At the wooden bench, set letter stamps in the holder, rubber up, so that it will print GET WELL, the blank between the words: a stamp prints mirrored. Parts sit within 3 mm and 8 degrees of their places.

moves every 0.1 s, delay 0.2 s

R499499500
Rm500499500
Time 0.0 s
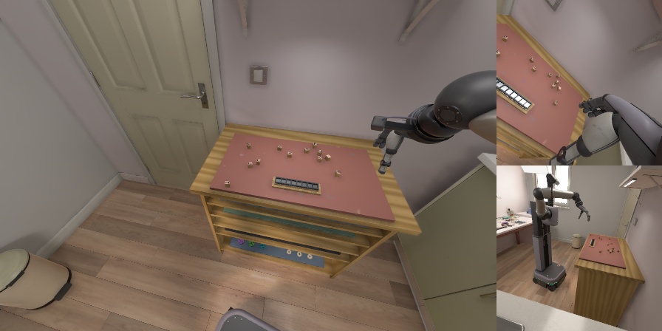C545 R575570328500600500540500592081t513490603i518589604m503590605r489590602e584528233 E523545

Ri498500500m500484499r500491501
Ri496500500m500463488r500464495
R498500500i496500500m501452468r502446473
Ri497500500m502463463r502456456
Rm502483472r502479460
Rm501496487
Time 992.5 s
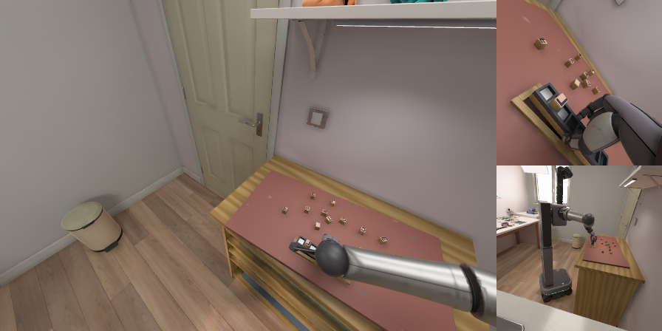C540 R556647313502600499560499580016t514520604i512558605m506537553r491536547e602575258 E500540

hold
hold
hold
hold
hold
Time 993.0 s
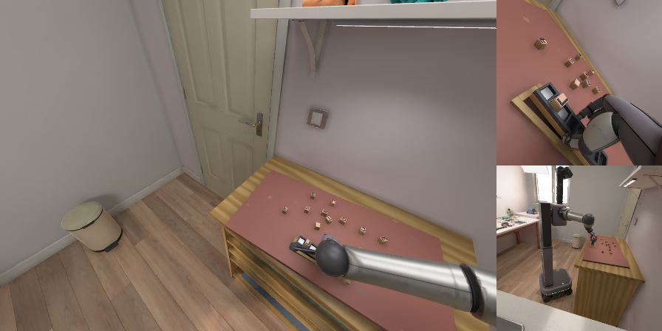C540 R556647313502600499560499580016t514520604i512558605m506537553r491536547e602575258 E500540

hold
hold
Rt500519494i503481494
hold
R499500500500498500500
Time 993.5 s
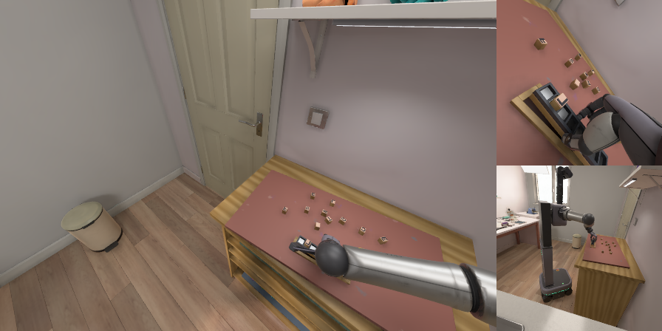C540 R556647313502600499560499580016t514520604i512558605m506537553r491536547e602575258 E500540

R499500500500496500500
R500500500500494500500
R500499500500493500500t502520494i504480494
hold
R499499500500496500500
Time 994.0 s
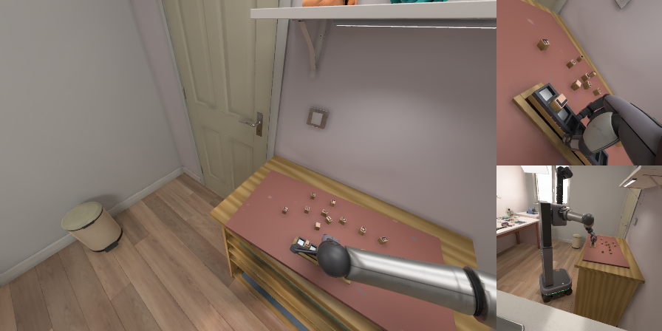C540 R556647313502600499556500583016t513520604i512558605m506537553r491536547e602575257 E500540

Rt502522494i502479493
Rt502523493i501477492
hold
Rt503522493i503478492
Rt502520494i503480494
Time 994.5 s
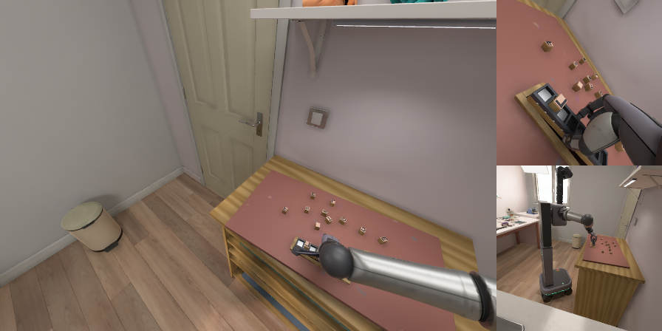C540 R556647313502600499552500585015t512520604i512558605m506537553r491536547e603576255 E500540

Rt502519494i503481494
Rt502519495i503482495
Rt501518495
Ri503483495
hold
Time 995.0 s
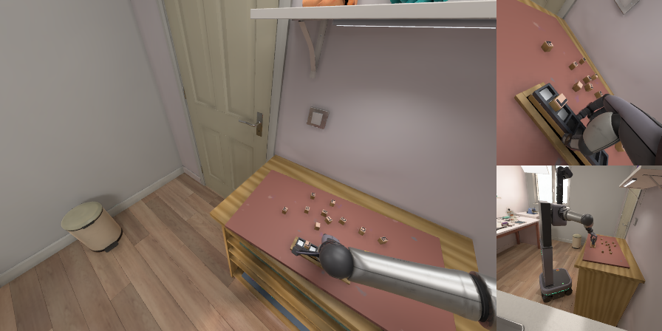C540 R556647313502600499552500585016t513520604i513558605m506537553r491536547e603576255 E500540

R499499500500500499500
Ri502481494
R499499500500501499500
R499499500499501499500
R498498500499502498500
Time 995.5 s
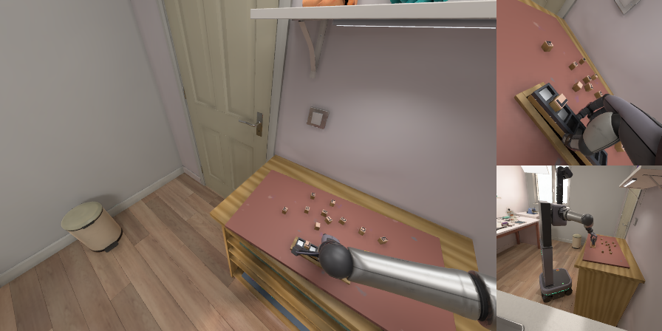C540 R556647313502600499552499585016t513520604i512559605m506537553r491536547e603576255 E500540

hold
R498498500499501498500
R499498500498501499500i503483495
R499498500498501499500
R499498500499501499500
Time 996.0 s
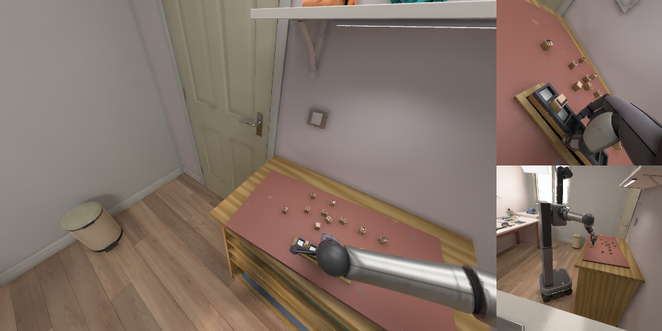C540 R556647313505600498554499584016t513520604i512558605m506537553r491536547e602575258 E500540

hold
Ri503482494
hold
Rt502519495i503481494
Rt502522494i502479493
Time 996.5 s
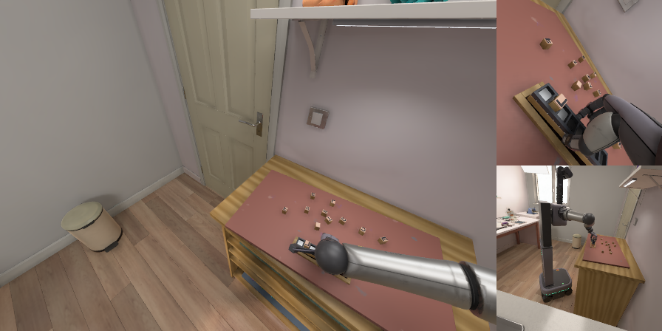C540 R556647313505600496555500584016t513520604i513558605m506537553r491536547e601574259 E500540

Rt502524492i502477492
hold
R499499500500500499500t503523492i504478492
R500498501499500499500t503522493i504479493
R500498502499500498500t502521494
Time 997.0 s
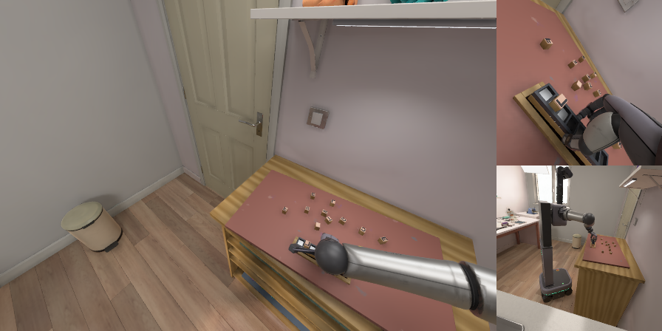C540 R556647313505600496554500584015t513520604i512558605m506537553r491536547e601574259 E500540

R501498502498500498500
R500499502t502520494i501480493
R500501501i501481494
Rt502519494
R500502500t502518495i503483495
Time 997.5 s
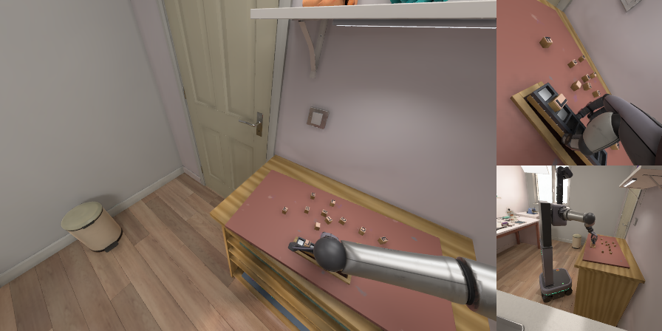C540 R556646314508600495554500584016t513520604i513558605m506537553r491536547e601574260 E500540

Rt501517495
R499501500t501518495
Rt501519494i502481494
Rt501520494i502480494
hold
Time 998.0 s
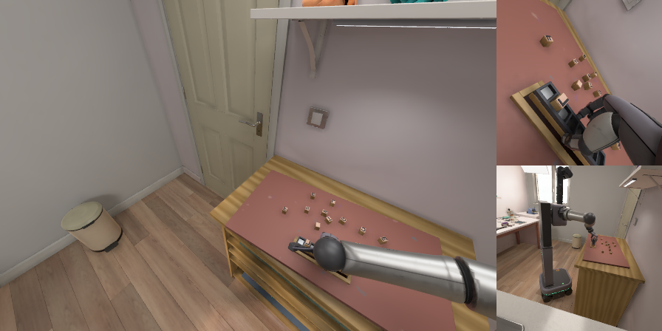C540 R557647314508600494554501584016t514520604i513558605m506537553r491536547e601574261 E500540

hold
R499499499503500499500
R498499498506500499500
R498500497509500499500t500519495i503481494
R498500497510500499500
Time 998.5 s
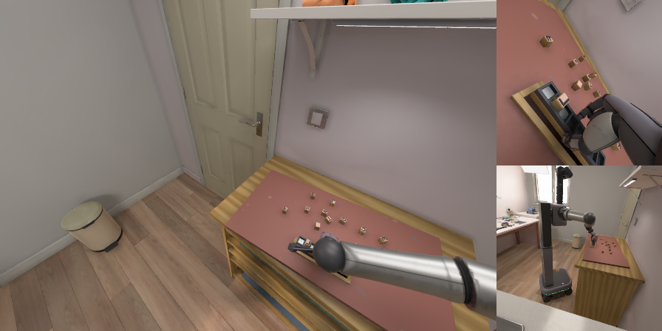C540 R557647314508600496554499584016t514520604i512558605m506537553r491536547e601574261 E500540

R498501497509500499500t500518495i503482494
R498501497508500499500
hold
R498500498
R498500498t502520494i503481494
